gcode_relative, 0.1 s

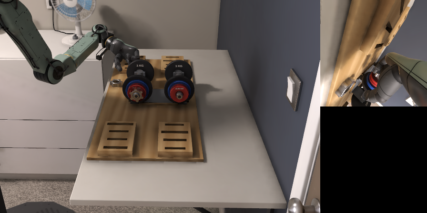R 555 -1 73, -36 -90 -23, 92 -31 -24, 42, tips 19 13 148, 21 96 150, 8 53 89, -14 48 80. Base. Camera -144 -1385 738, 46 75 -48, 85 -52 1

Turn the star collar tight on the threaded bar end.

G91 G1 X7.2 Y-4.9 Z3.2 A0.0 B0.0 C0.0 S45.5
